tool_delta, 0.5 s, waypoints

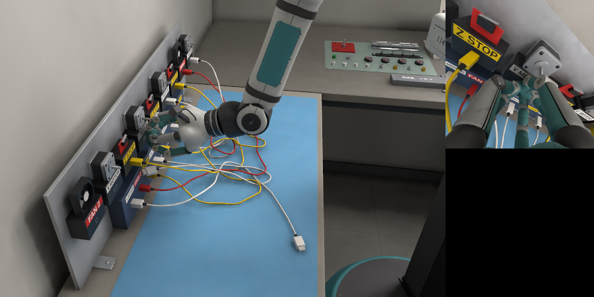R -171 545 794, -92 34 18, 28 27 92, 1, tips 0 -5 140, 7 -1 140, 3 6 141, -1 14 143, -8 -3 142. Camera 688, -1 59 81, 100 1 0

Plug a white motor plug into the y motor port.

R505499495500500500528t500518484i471509472m481474471r514466468l531511469
